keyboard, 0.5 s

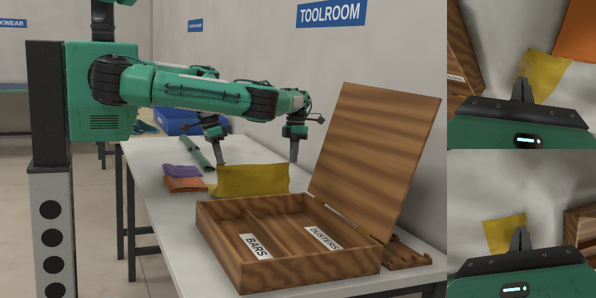R 265 396 1477, -1 99 -16, 25 -15 -96, 2. L 3 396 1418, 28 96 -8, -22 15 97, 2. Base. Camera 1378, 1 24 97, 100 -4 0

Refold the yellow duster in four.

R> a17 f41 w45 k10 l2 z3 L> a17 f41 w45 k10 e1 l3 x2
